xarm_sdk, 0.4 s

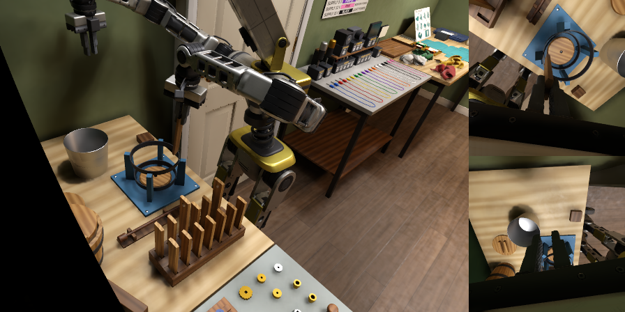R 482 -381 391, 0 0 -100, -96 -28 0, 16. L 362 -1 313, 5 -9 -99, 52 -85 11, 9. Base. Camera 815 708 864, -55 -56 -62, -78 61 14
right.set_servo_cartesian([481.8, -381.4, 391.3, -180.0, 0.1, -73.8])
right.set_gripper_position(126)
left.set_servo_cartesian([362.4, -1.4, 312.7, 173.9, 0.2, 31.3])
left.set_gripper_position(66)
base.move(0.0, 0.0, 0.0)

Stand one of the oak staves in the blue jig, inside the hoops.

right.set_servo_cartesian([481.7, -381.1, 391.6, -180.0, 0.1, -73.8])
left.set_servo_cartesian([363.6, -1.8, 296.8, 173.7, 0.3, 31.5])
left.set_gripper_position(3)
base.move(0.2, 0.0, 0.0)
